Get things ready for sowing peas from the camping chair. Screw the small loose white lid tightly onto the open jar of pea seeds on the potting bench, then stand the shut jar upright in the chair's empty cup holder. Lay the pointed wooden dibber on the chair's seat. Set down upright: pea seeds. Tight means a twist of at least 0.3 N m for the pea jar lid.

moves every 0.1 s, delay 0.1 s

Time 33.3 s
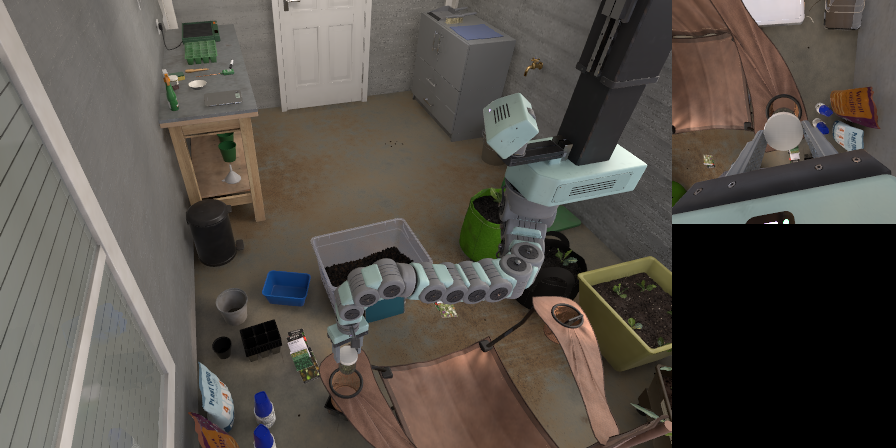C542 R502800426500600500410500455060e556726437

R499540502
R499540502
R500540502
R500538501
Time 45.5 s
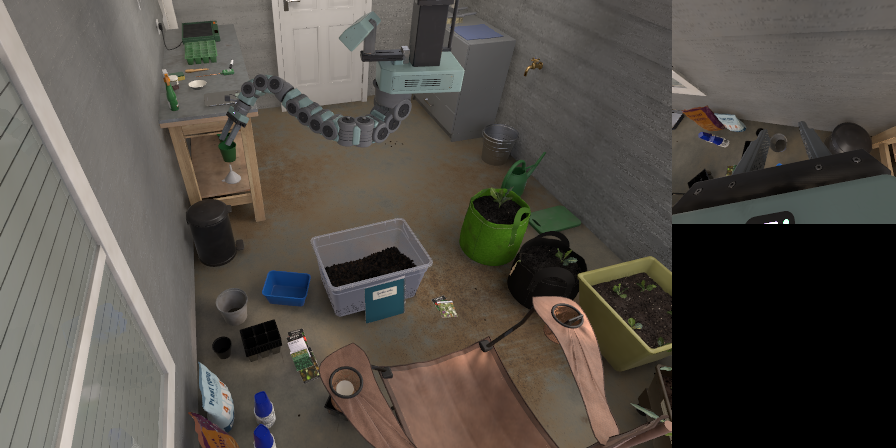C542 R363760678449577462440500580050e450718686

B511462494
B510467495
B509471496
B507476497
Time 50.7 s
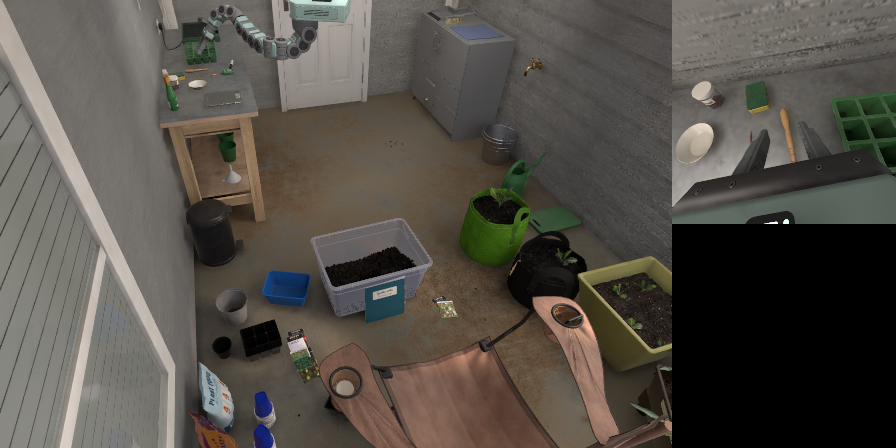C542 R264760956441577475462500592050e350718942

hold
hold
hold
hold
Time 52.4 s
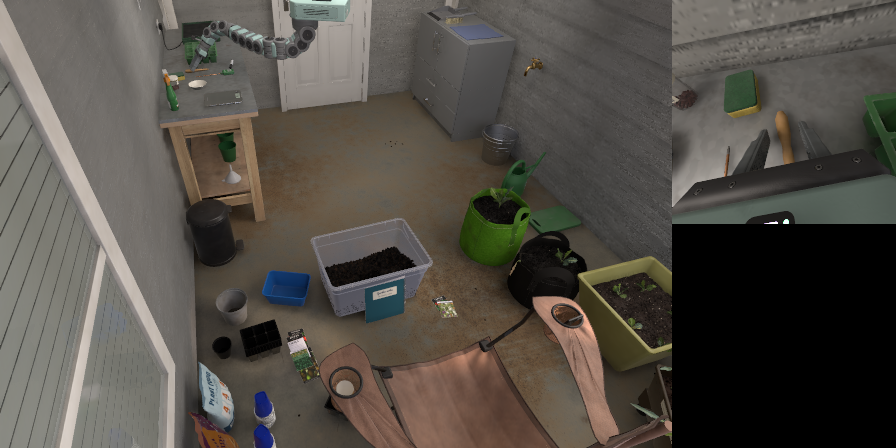C542 R249786949441577474460501592050e341729941

R498503500
hold
R499499500501500500460
R500499500501500500460
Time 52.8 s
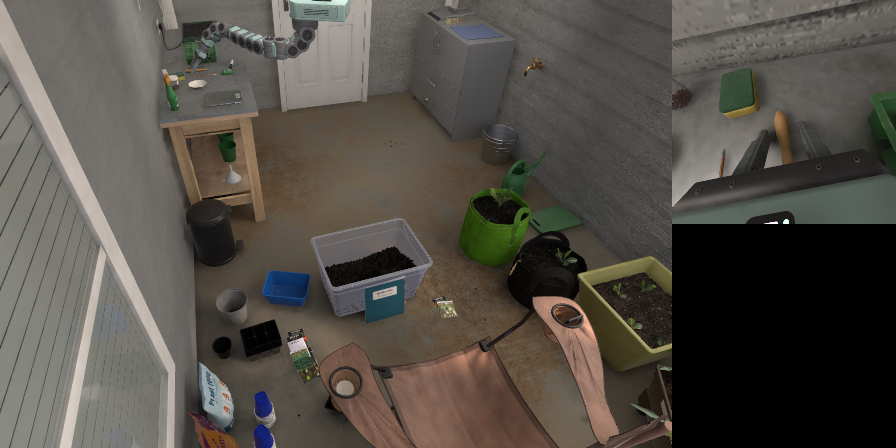C542 R248788949441576474461501592050e340730941

R500500500500500500460
R500500500500500500460
R500499500500500500462
hold
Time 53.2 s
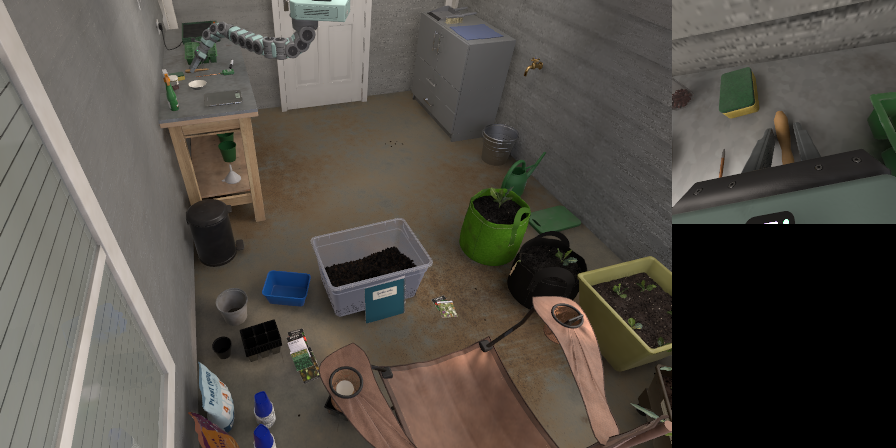C542 R248788949441577475461500592029e340730941

hold
hold
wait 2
R500497500
R500493500
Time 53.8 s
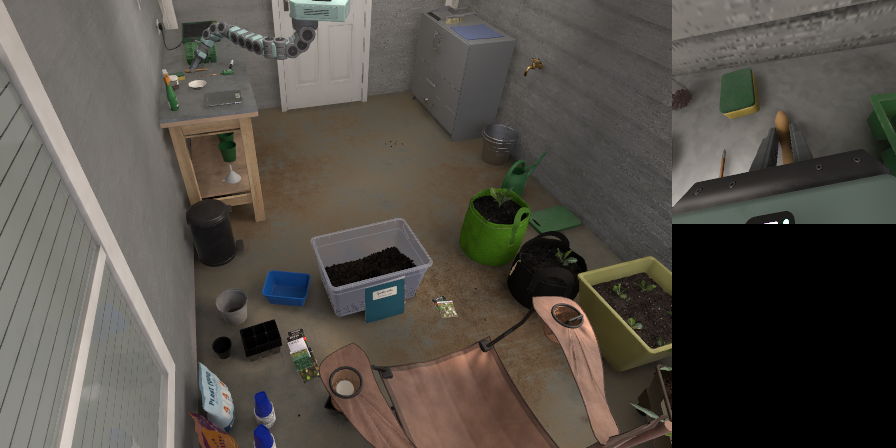C542 R248788949441577475461500592021e340730941

R500486500
R502480501
R510473504
R518469507
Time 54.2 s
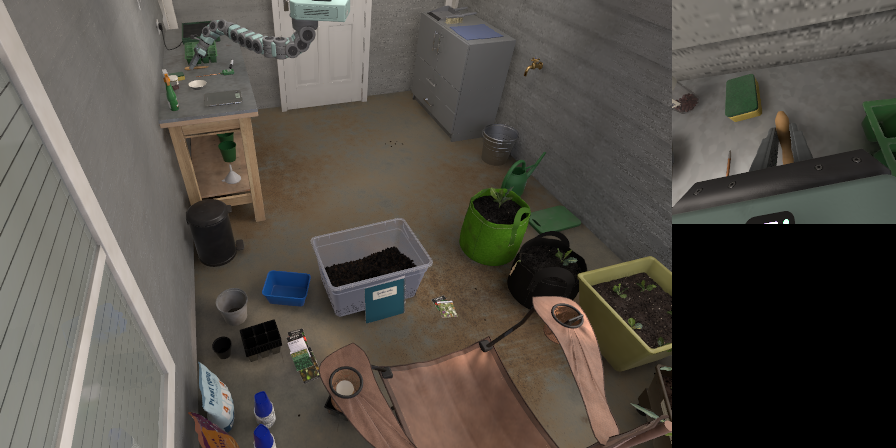C542 R248782949441576475461500592021e340726940

R523467510
R525466511e514489506
R524468511
R522474509
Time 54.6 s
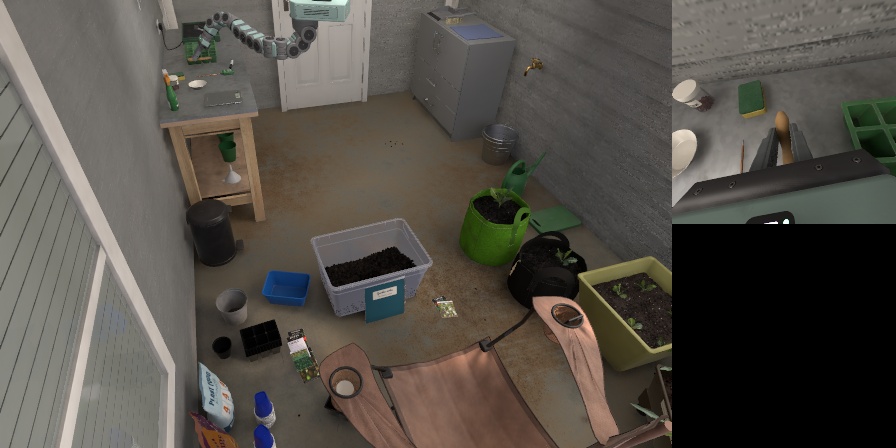C542 R257768953440576475461499592021e346721941

R515481506
R509488504
hold
hold
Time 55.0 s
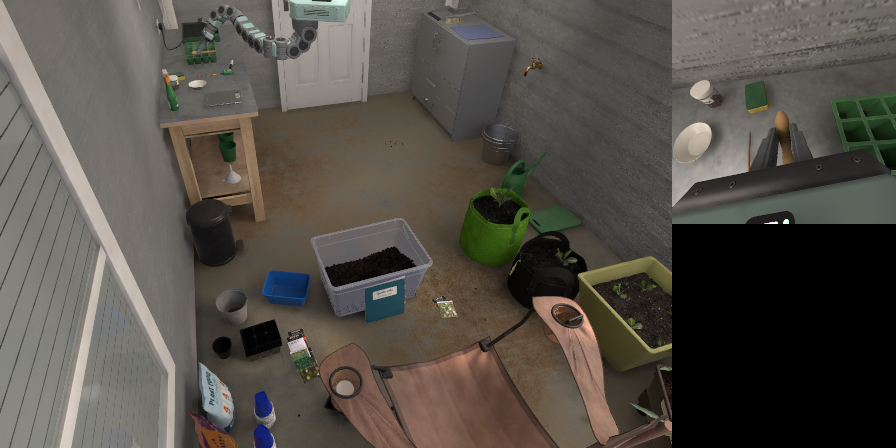C542 R264760956441577475461500592021e350718942

R500500500
hold
hold
B499501501
B498505503
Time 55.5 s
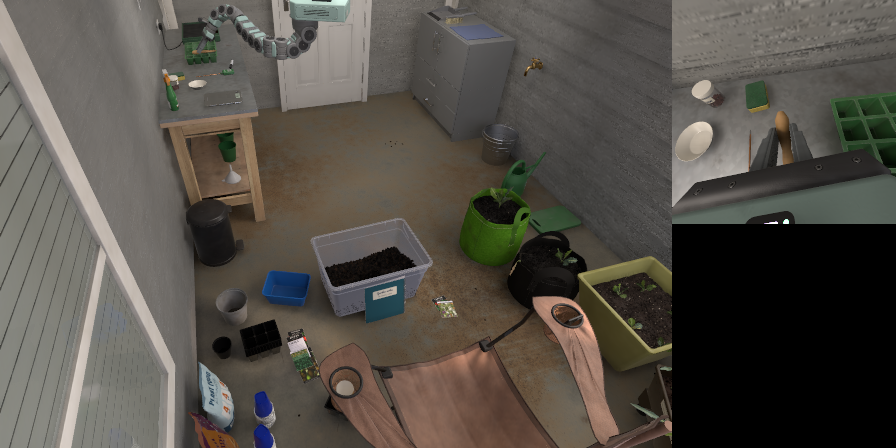C542 R264759956441577475461500592021e350717943

B495511505
B492516508
B490521512
B488527515
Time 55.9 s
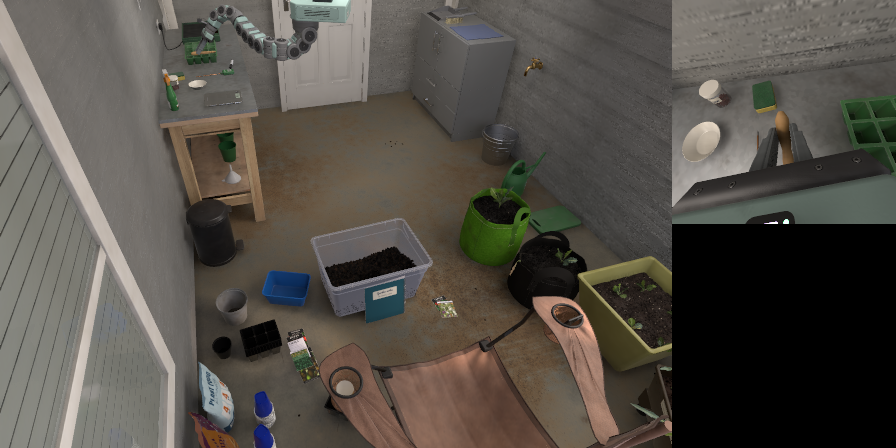C542 R265759949441577474459500591021e351717936

B485532517
B483536520
B481540523
B478544525
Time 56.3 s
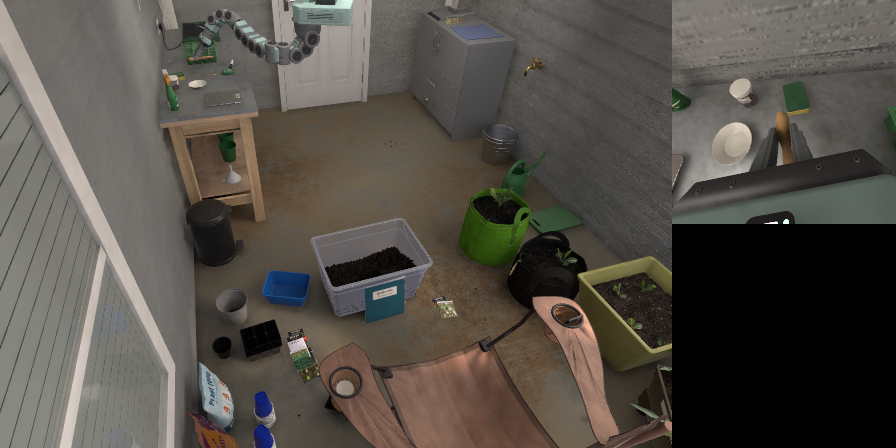C542 R267759923443577471454500589021e353717916

B476548527
B475552529
B473555530
B471558532
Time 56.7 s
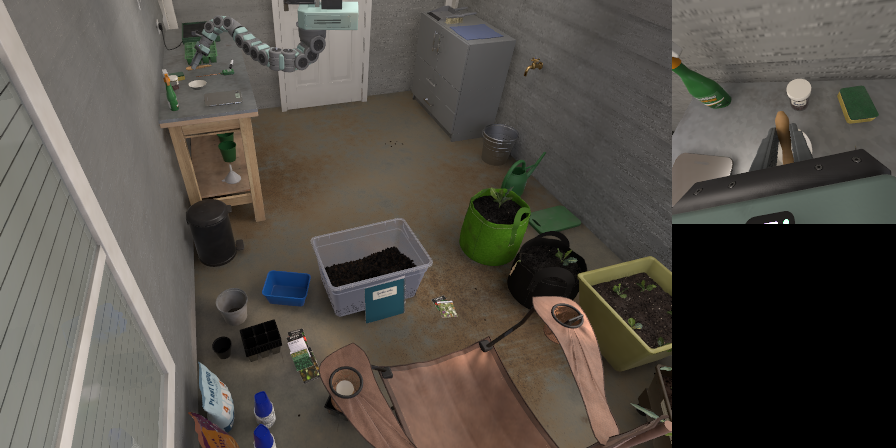C542 R273759884445577466447500585021e359717884

B470560534
B470562535
B469563535
B468564536
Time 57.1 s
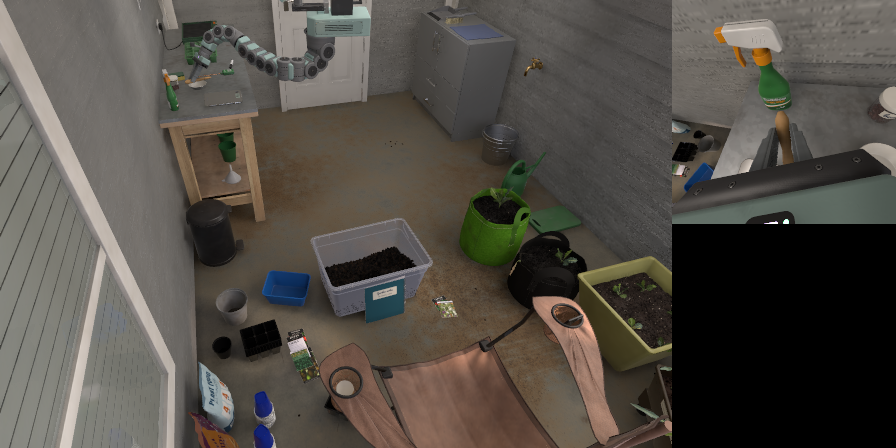C542 R285759836449577461439500579021e371717844

R501500500 B467565536
B467565536
B468565536
B468564536
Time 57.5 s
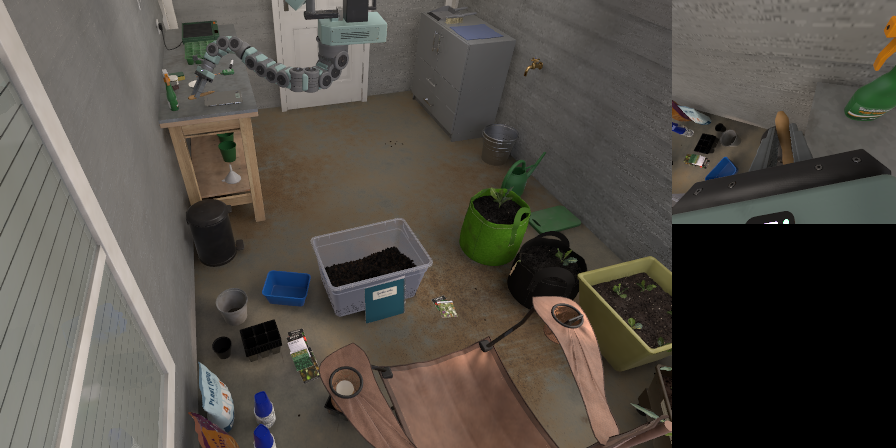C542 R303759785454577455431500572021e388717803

B469563536
B470561535
B471559533
B472557531
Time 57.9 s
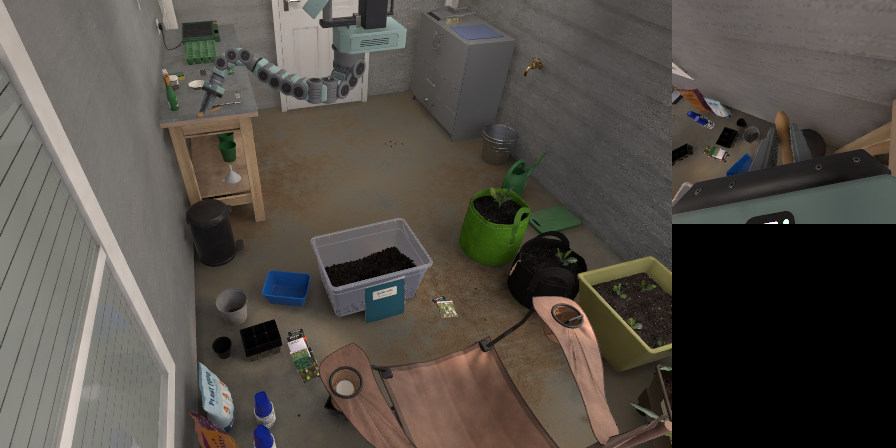C542 R327759737459577451423500564021e409717765

B473554530
B475551529
B477547527
B479543524
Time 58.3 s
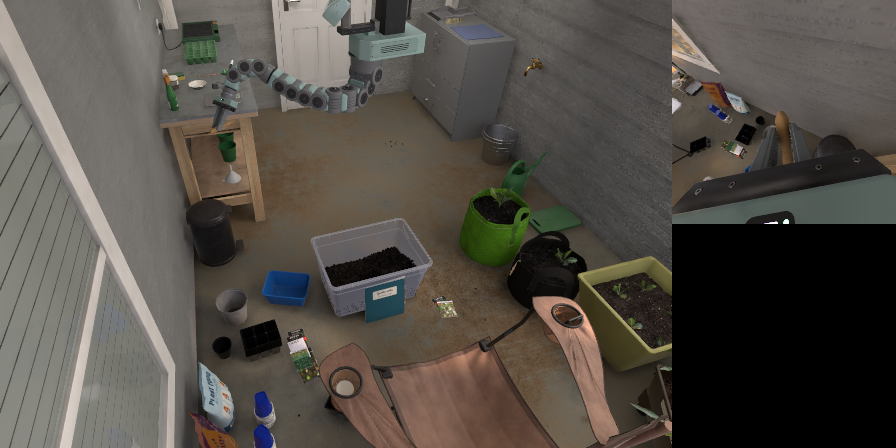C542 R351759699464577447417500556021e431717734

B481539521
B483535519
B486531517
B488525514
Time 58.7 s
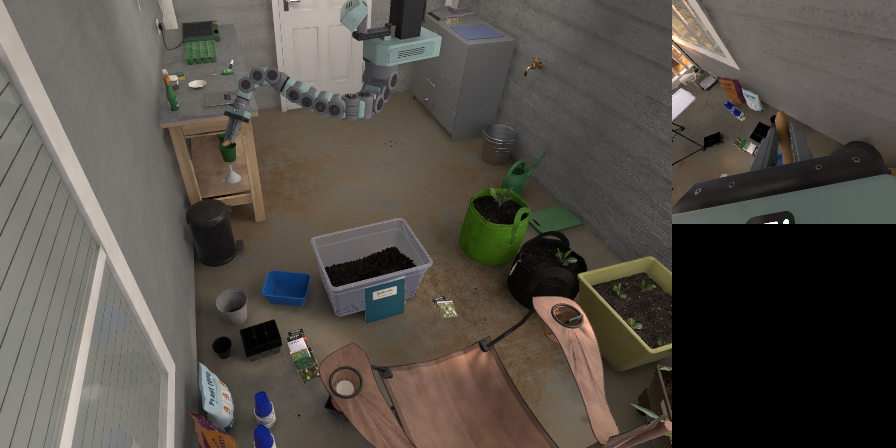C542 R371759673467577445414500551021e448717713

B491520511
B493515508
B496509505
B498504503
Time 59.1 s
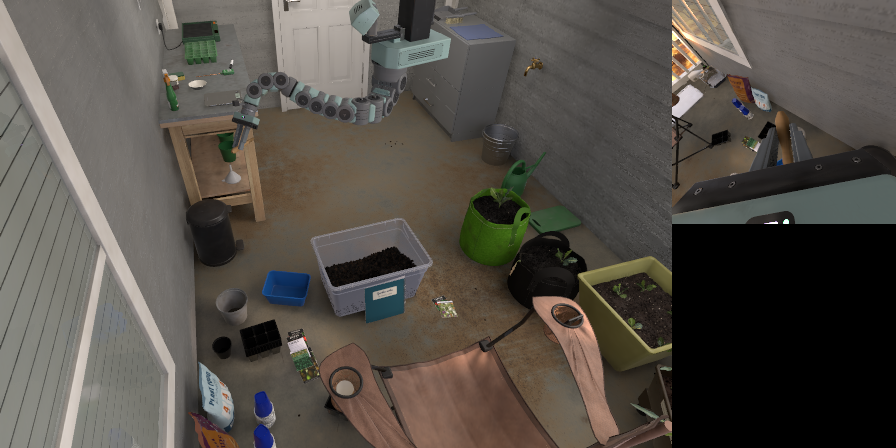C542 R382759659469577444412500548021e458717702

B500503502
B502507504
B504513507
B505520510
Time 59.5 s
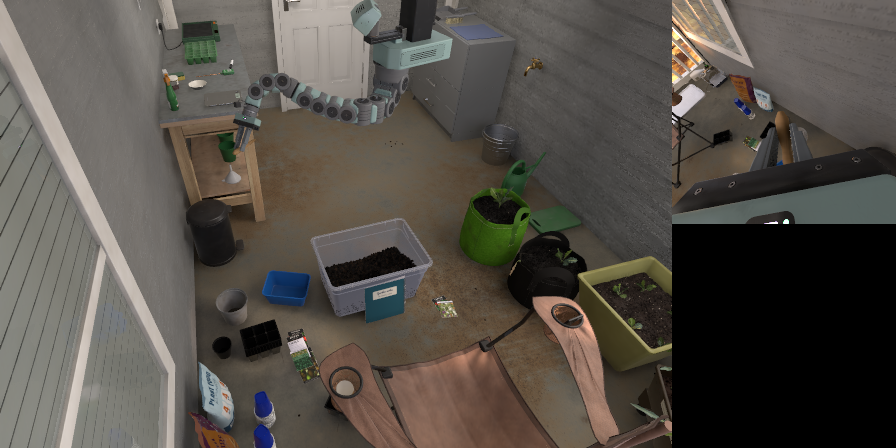C542 R384759656470577443412500547021e459717699

B506526513
B507531516
B509536519
B510541521
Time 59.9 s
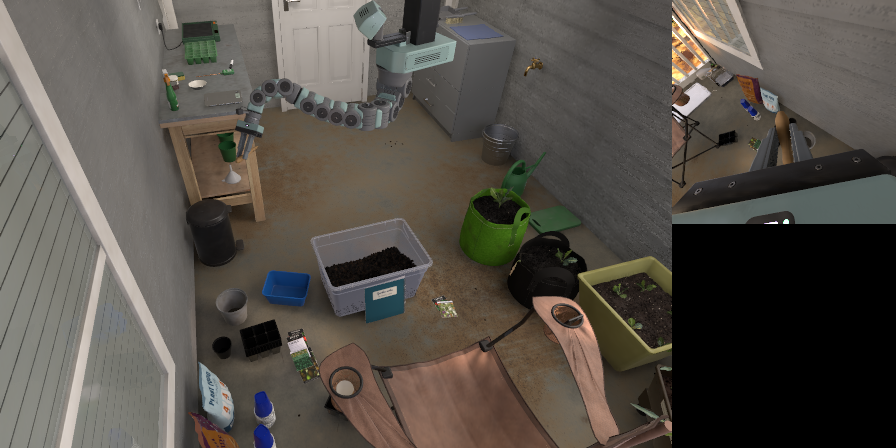C542 R391759638472577442410500543021e464717684

B511546524
B512550526
B513554528
B513557530
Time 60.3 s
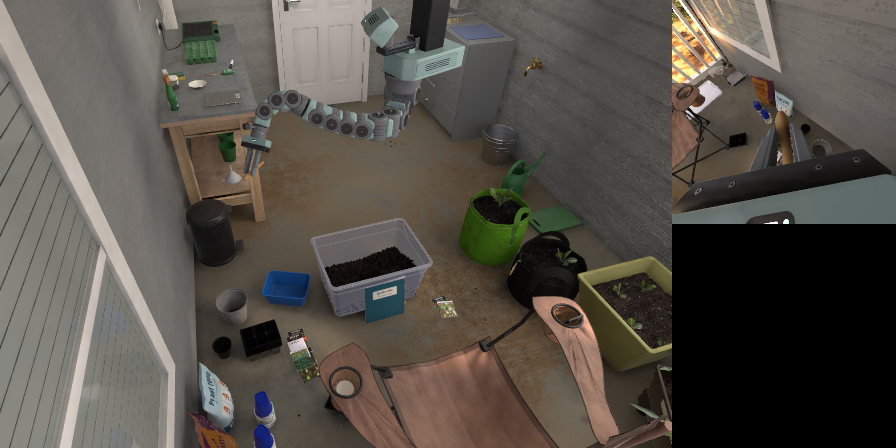C542 R405759605476577440407500537021e475717656

B514560532
B515564533
B515566535
B515568536
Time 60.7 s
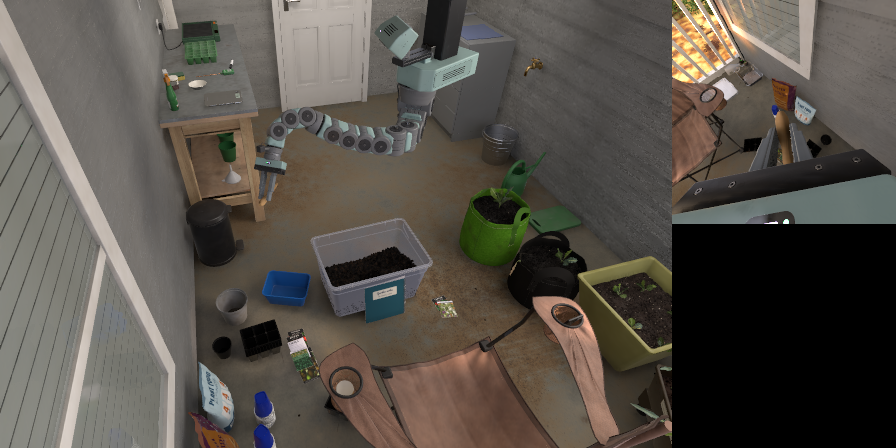C542 R427759563482577438404500528021e492717621

B516569536
B516571537
B516571537
B516571537
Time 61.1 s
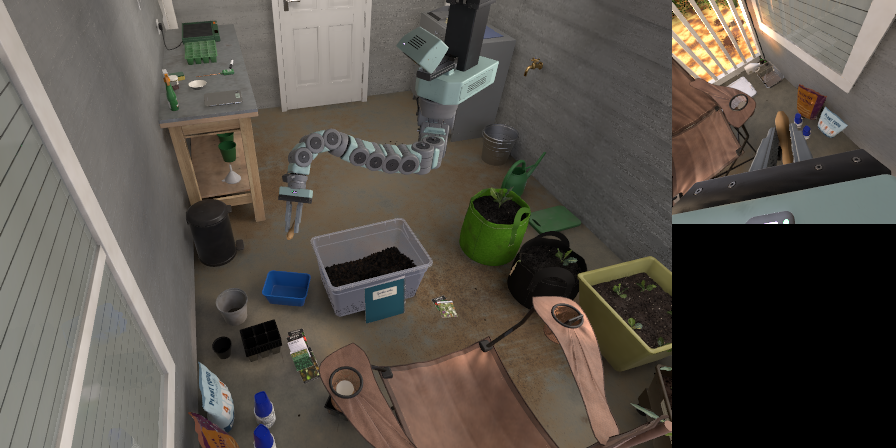C542 R458759517489577437401500517021e516717582

B516570537
B516569536
B516568536
B515566535
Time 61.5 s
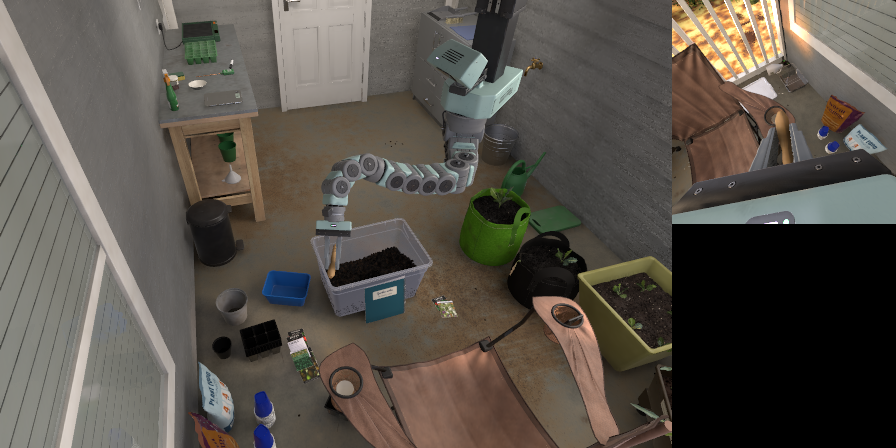C542 R495759474496577436400500505021e545717545

B515564533
B514561531
B513557530
B512554529
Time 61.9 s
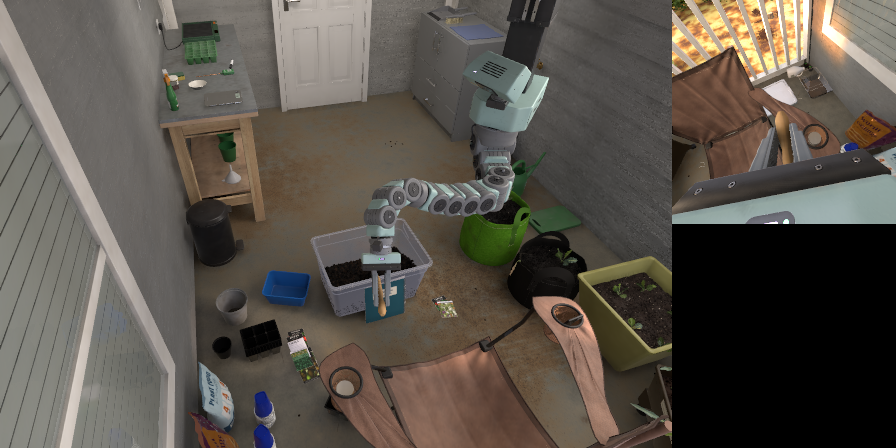C542 R532759439503577436400500495021e574717515

B512550526
B511545523
B510540521
B509535519
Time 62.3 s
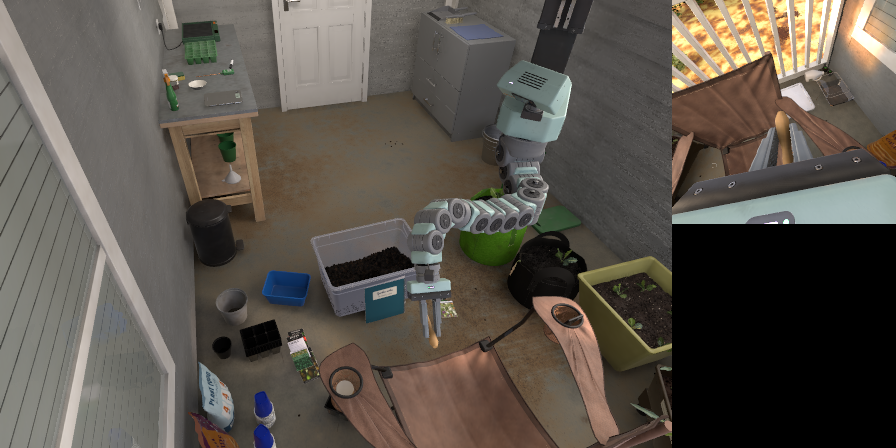C542 R563759414508577436401500487021e599717493

B508530516
B506525513
B505519510
B503513507
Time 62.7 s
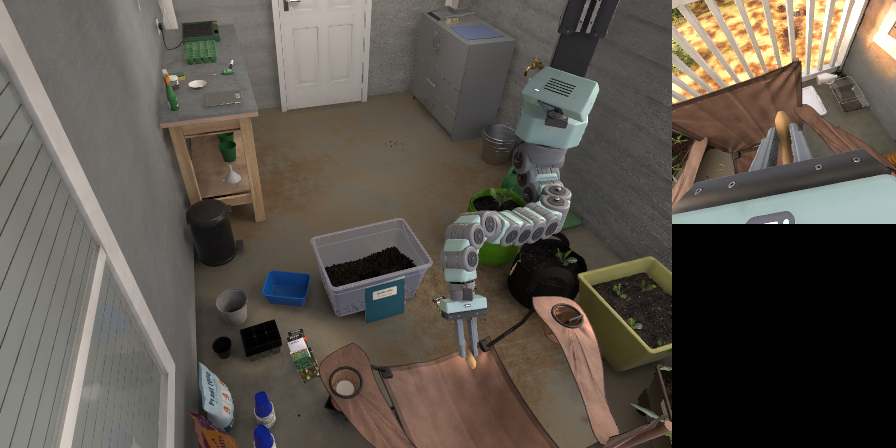C542 R584759400511577437402500482021e616717481

B502508504
hold
hold
hold
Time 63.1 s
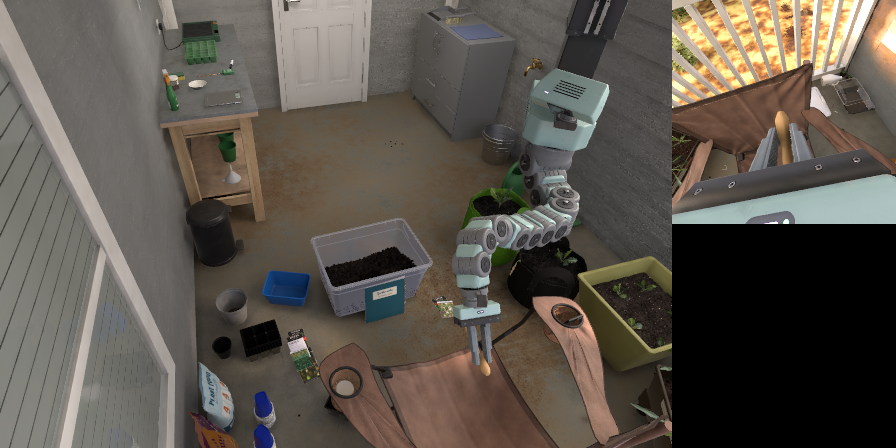C542 R590759397512577437402500481021e621717478

hold
hold
R500501500
R500506500e500506500
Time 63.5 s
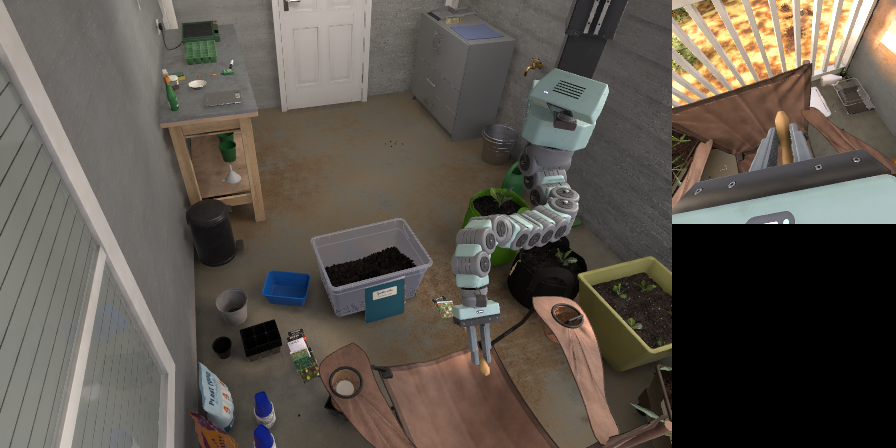C542 R590759397512577437402500481021e621717478

R500514500e500514500
R500522500e500522500
R500527500e500526501
R500529500e501527501
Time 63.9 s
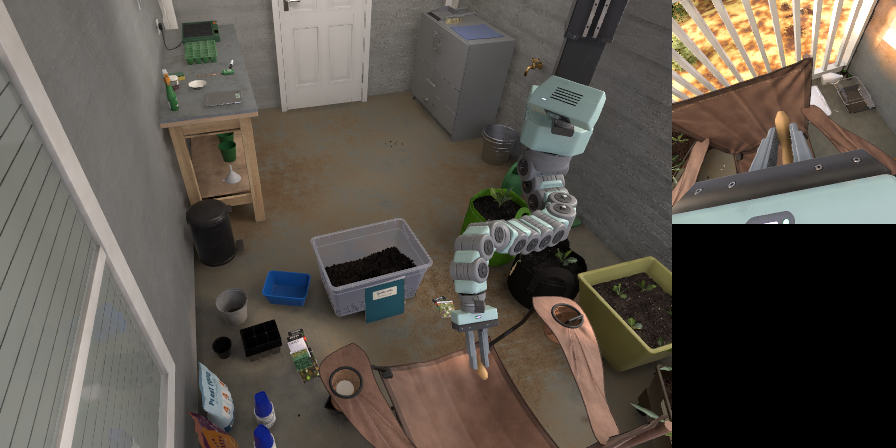C542 R590766397512577437402500481021e621722478

R500526500e501525500
R500523500e500523500
R500521500e500522500
R500520500e500521500
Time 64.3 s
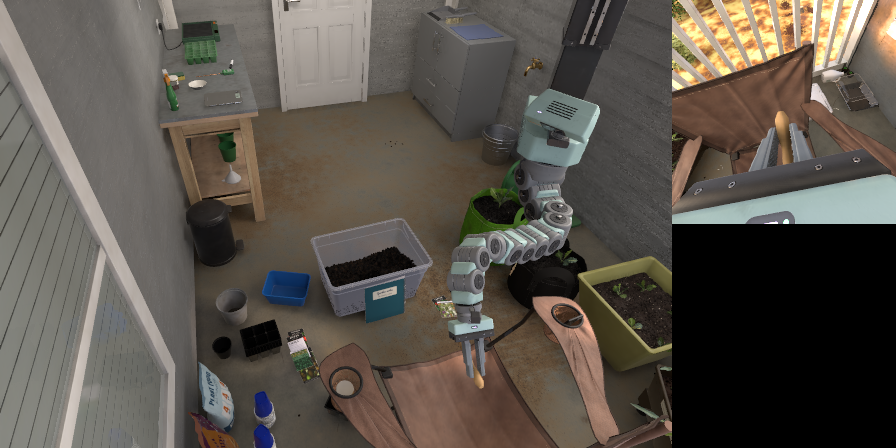C542 R590777397512577437402500481021e621733478

R500515500e499517500
Re499510499
hold
hold
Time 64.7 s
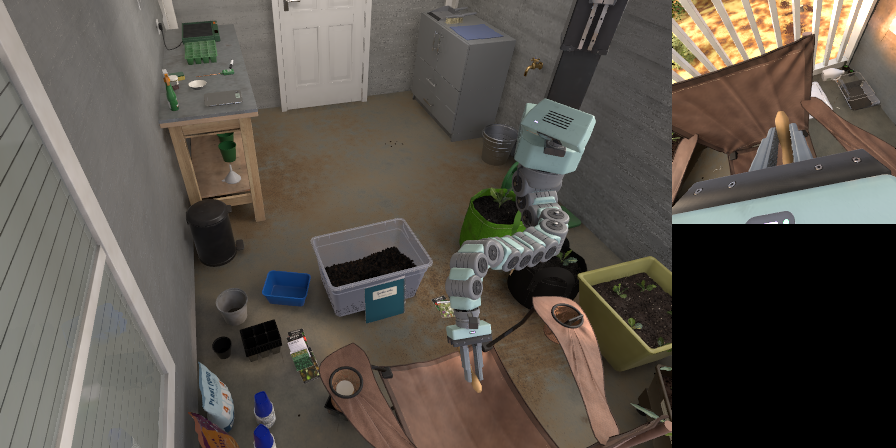C542 R590782397512577437402500481021e621740478

hold
hold
hold
R501507499
R502516499500501500500
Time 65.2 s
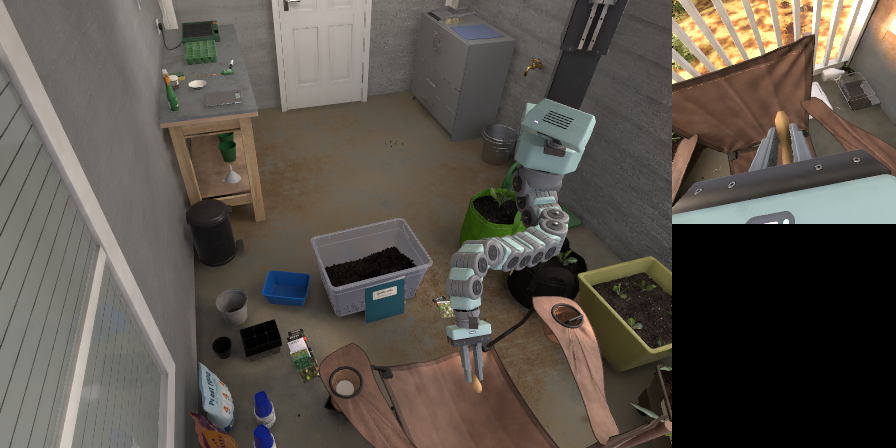C542 R590782397512577437402500481021e621740478

R503532498500502500500
R504543496500503500500
R503545497500503501500e505539505
R503540499500503501500e499545509
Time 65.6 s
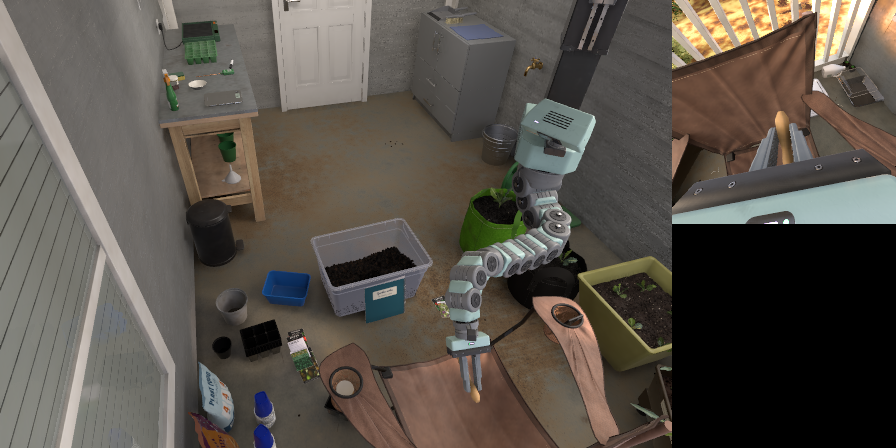C542 R591796395512577437401501483021e623746478

R503539500500503501500e497544510
R505542499500503500500e497542511
R507546500500503500500e498543514
R508550502499503500500e500543515
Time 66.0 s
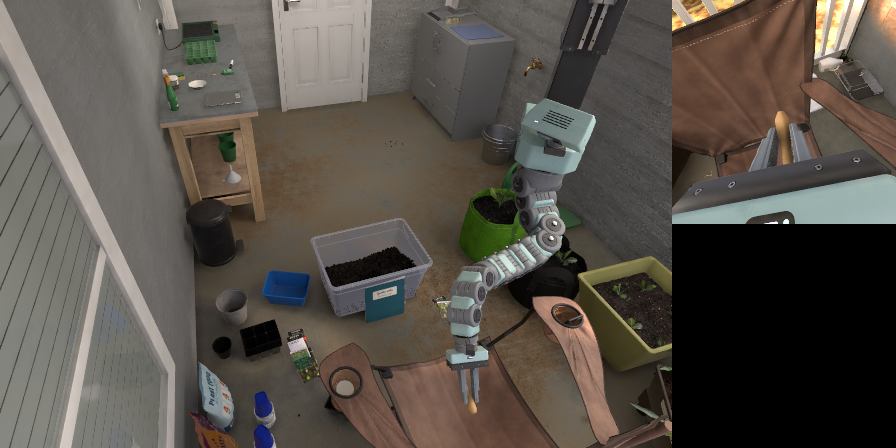C542 R593813395508577437401500487021e622764482

R508553504499503500500e500544519
R509554505499503500500e493549522
R510557507500503500500e488555526
R512560509499503500500e491555525
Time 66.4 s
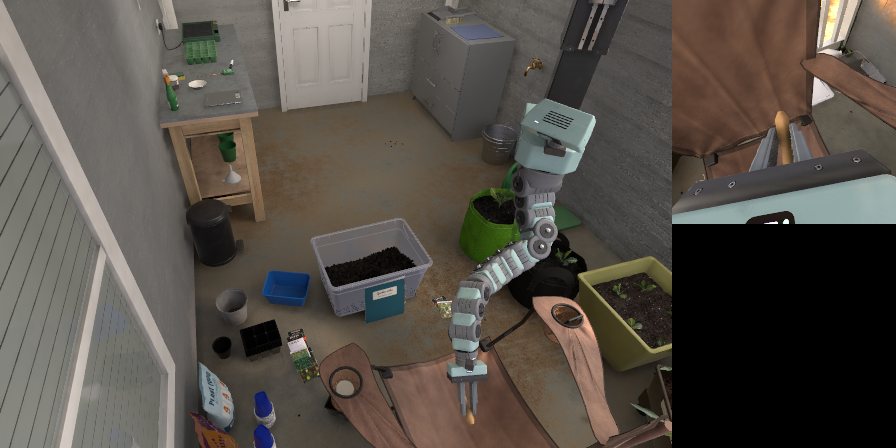C542 R596835397505578437400499491021e621783489

R514560511499503499500e499550525
R514559513499504499500e506543524
R513558515499504499500
R513558517499503500500
